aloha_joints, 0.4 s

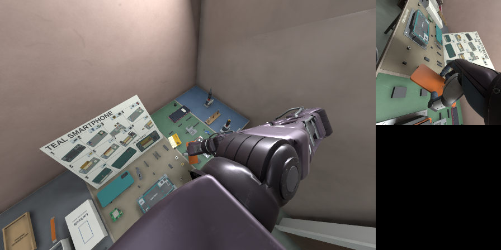R joints -43 68 -15 128 7 -18 6, 257 -232 86, 31 -12 -94, 53 85 7, 27, tips 13 12 91, 13 66 91, 6 37 54, -8 35 48, -18 34 44. Torso joints 802. Base. Camera 99 -53 708, 40 -38 -84, -69 -72 0
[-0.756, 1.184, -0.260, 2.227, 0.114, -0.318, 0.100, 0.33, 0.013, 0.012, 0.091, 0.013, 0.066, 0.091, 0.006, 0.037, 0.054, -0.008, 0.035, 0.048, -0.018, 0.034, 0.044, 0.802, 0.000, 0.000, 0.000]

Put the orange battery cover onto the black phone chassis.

[-0.321, 1.482, -0.729, 2.148, 0.566, -0.179, -0.208, 0.14, 0.013, 0.017, 0.090, 0.014, 0.062, 0.090, 0.006, 0.037, 0.055, -0.009, 0.035, 0.048, -0.018, 0.034, 0.044, 0.802, 0.000, 0.000, 0.000]
